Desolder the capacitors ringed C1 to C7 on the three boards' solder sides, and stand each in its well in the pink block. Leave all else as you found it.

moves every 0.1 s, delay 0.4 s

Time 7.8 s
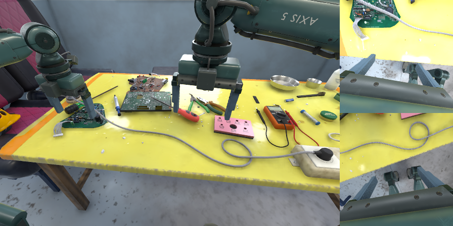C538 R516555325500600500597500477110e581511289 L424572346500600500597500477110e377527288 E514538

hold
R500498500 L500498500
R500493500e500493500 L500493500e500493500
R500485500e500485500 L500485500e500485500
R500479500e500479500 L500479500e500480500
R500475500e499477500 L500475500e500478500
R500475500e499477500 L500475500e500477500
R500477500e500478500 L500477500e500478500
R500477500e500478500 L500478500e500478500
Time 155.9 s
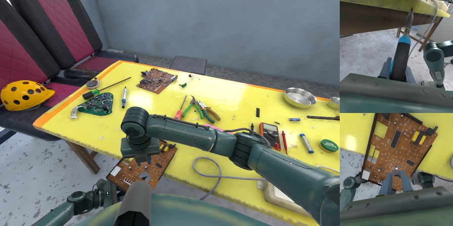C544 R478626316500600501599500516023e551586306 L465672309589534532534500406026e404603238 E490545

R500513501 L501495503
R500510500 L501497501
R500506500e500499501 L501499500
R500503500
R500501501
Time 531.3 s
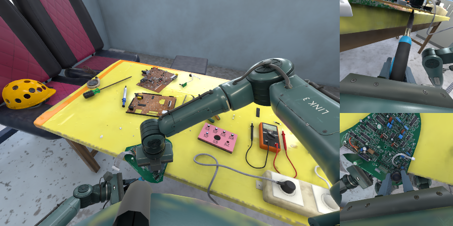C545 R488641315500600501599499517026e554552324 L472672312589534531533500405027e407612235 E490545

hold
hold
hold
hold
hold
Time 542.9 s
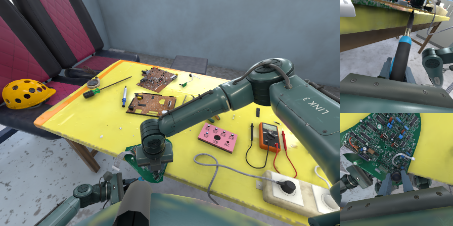C545 R488641315500600501599499517026e554552324 L472672313589534531533500405027e407612235 E490545

hold
hold
hold
hold
hold
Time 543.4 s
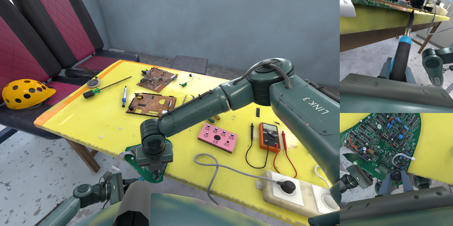C545 R488641315500600501599499517026e554552324 L472672313589534531533500405027e407612235 E490545

hold
hold
hold
hold
hold
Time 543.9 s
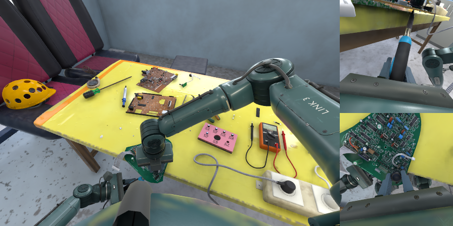C545 R488641315500600501599499517026e554552324 L472672313589534531533500405027e407612235 E490545

hold
hold
hold
hold
hold
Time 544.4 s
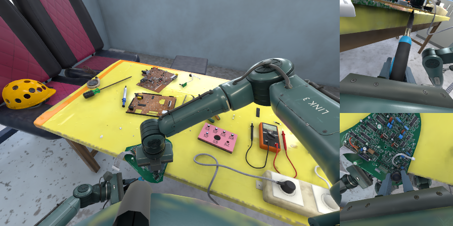C545 R488641315500600501599499517026e554552324 L472672313589534531533500405027e407612235 E490545

hold
hold
hold
hold
hold
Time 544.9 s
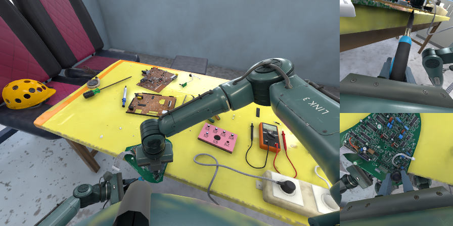C545 R488641315500600501599499517026e554552324 L472672313589534531533500405027e407612235 E490545

hold
hold
hold
hold
hold
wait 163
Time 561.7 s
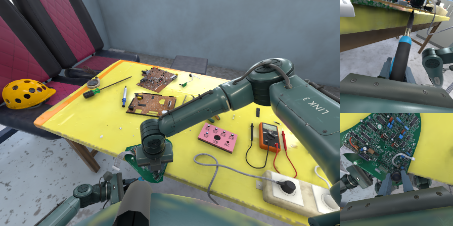C545 R488641315500600501599499517026e554552324 L472672313589534531533500405027e407612235 E490545

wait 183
L500500500
L500501500
L500504500
R500500500 L497509499
R500501500 L494514498
L492515497
R500502500 L492512498
R500502500 L495507499
R500503500499500500514
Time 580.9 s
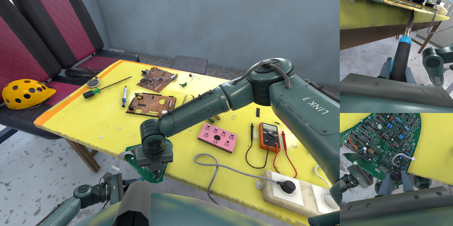C545 R488641315500600501599499517026e554552324 L471674312589534531533500405027e409612236 E490545

hold
hold
hold
hold
hold
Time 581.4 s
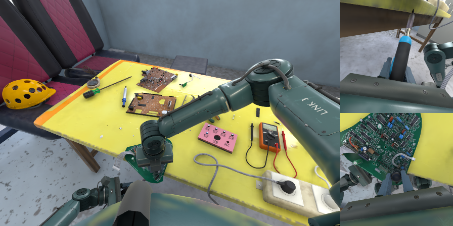C545 R488642315501600502599499517027e554552324 L468679311589534531533500406027e410613237 E490545

R500495499 L495499500
R499489500 L487499502
R497482501 L476500504
R492478503500500500484 L467500506501499499500
R479480508 L463499506
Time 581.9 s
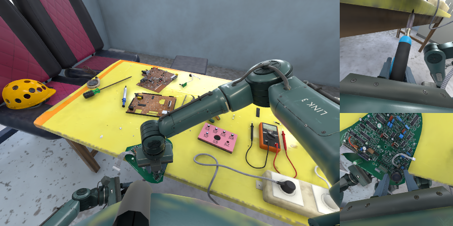C545 R488642315500600501599499517040e554552324 L468679311589534531533500405027e410613237 E490545

R467487513 L464498507
R458492516499501500500e465500497 L471499505500500501500
R457496516e462503494 L481499504e494495508
R465498513e469505494 L492500501e497495507
R477499508500500501500e480504495 Le500497505
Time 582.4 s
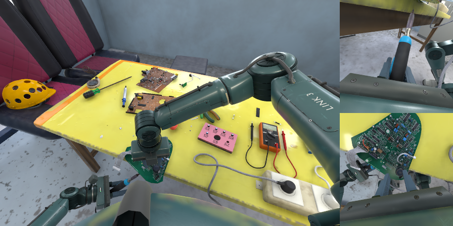C545 R484633316500600501599500517030e552549325 L454679313589533532534500406027e407611239 E490545

R489500504
L499500500
hold
hold
hold
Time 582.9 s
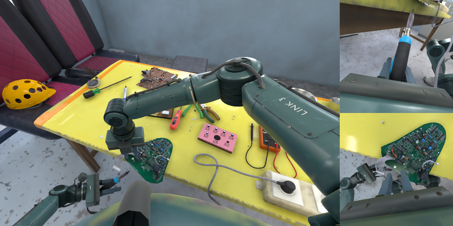C546 R462628321500600500599500516024e532548319 L443676312589534532534500406027e403606240 E490545

hold
hold
hold
hold
R500503501 L501498504500501500500
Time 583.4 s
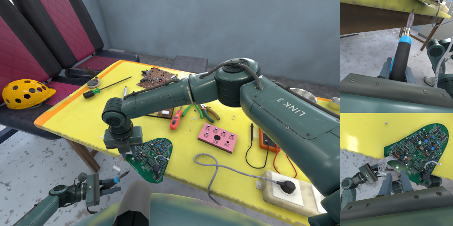C546 R461628321500600500599500516024e532548319 L443676312588534532534500406027e403606240 E490545

R501506501500500499500 L503496509
R501512502 L505493513500502501500
R501516502 L506491514
R501517503500500499500 L506491512
R501516502 L505493507
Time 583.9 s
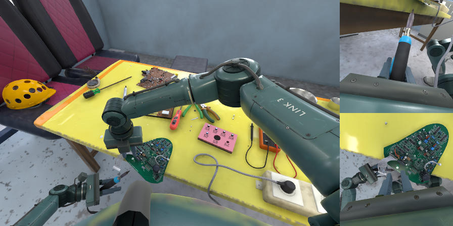C546 R461629321500600500599500516024e532548319 L443675314589534532534500406027e403606242 E490545

R501514502 L504495503
R501510501 L502497501
R500506500
R500504500
hold
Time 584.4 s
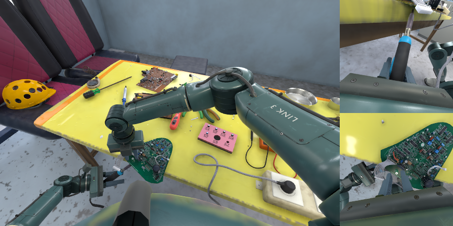C546 R462637322502600500599498516024e530554318 L446671319589534531533500405027e403606244 E490545

hold
R500500500500500500476
hold
hold
hold
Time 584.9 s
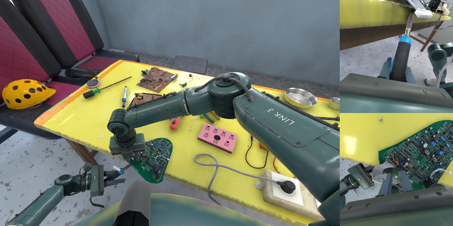C546 R462640323502600500599498516024e530555318 L447671319589534531533500405027e403606244 E490545

hold
hold
R500499500
R500498500
R500497500
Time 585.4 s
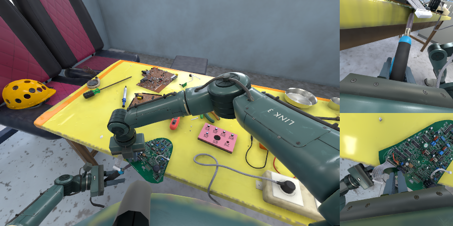C546 R462640323502600500599498516008e530555318 L447671319589534531533500405027e403606244 E490545

hold
hold
hold
hold
hold
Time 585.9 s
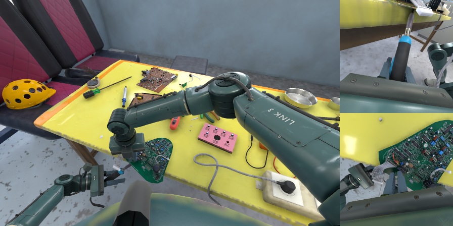C546 R462639323501600500599499516008e530555318 L447671319589534531533500405027e403606244 E490545

hold
hold
hold
hold
hold
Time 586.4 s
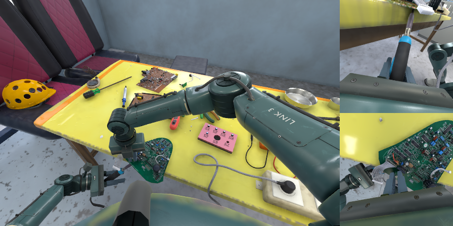C546 R462639323501600500599499516008e530555318 L447671319589534531533500405027e403606244 E490545

hold
L499499499
hold
L500499500
hold
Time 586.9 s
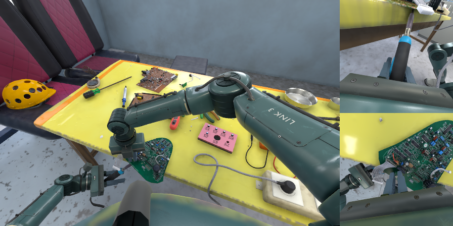C546 R462639323501600500599499516008e530555318 L447671319589534531533500405027e403606244 E490545

L500499500
L500498500
hold
L499499500
hold
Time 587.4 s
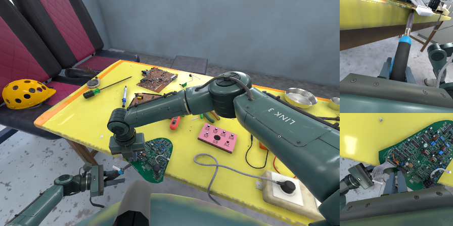C546 R462639323501600500599499516008e530555318 L447671319589534531533500405027e403606243 E490545

hold
L500499500
L500498500
hold
hold
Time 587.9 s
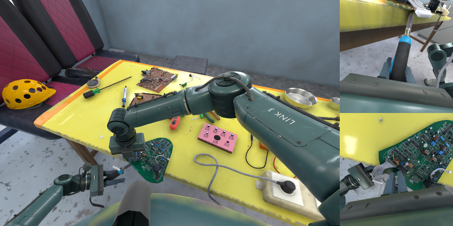C546 R462639323501600500599499516008e530555318 L447670319589534531533500405027e402605243 E490545

hold
L500499500
hold
R500500500 L500500500
hold
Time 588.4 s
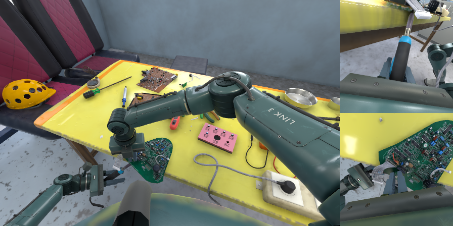C546 R462639323501600500599499516008e530555318 L447670319589534531533500405027e402605243 E490545

hold
hold
hold
hold
hold
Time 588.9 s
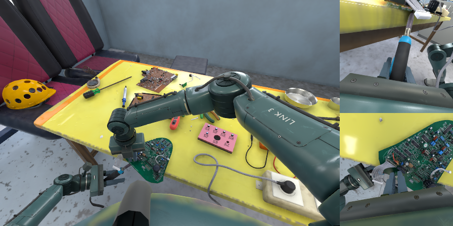C546 R462639323501600500599499516008e530555318 L447670319589534531533500405027e402605243 E490545

L499499500
hold
hold
hold
hold
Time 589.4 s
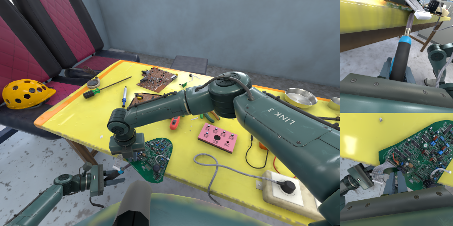C546 R462639323501600500599499516008e530555318 L447670319589534531533500405027e402605243 E490545

hold
hold
hold
hold
hold
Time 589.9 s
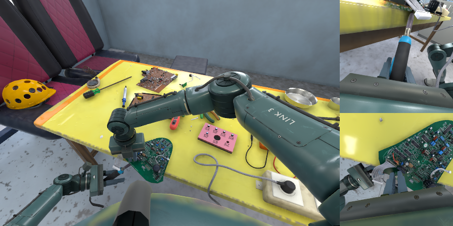C546 R462639323501600500599499516008e530555318 L447670319589535531533500405027e402605243 E490545

hold
hold
hold
hold
hold
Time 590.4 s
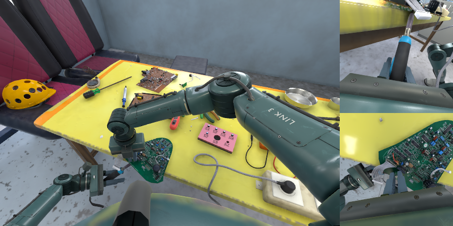C546 R462639323501600500599499516008e530555318 L447670319589534531533500405027e402605243 E490545

hold
hold
hold
hold
hold
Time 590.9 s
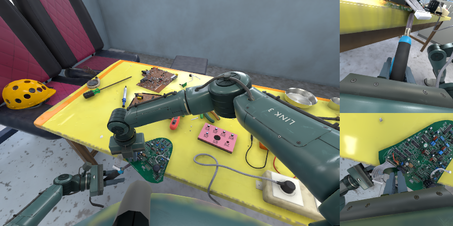C546 R462639323501600500599499516008e530555318 L447670319589535531533500405027e402605243 E490545

hold
hold
hold
hold
hold
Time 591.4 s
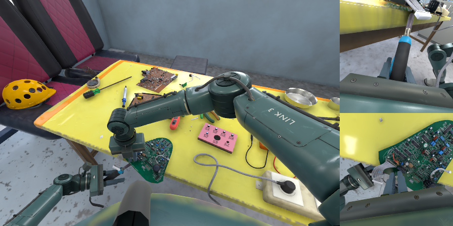C546 R462639323501600500599499516008e530555318 L447670319589535531533500405027e402605243 E490545

hold
hold
hold
hold
hold
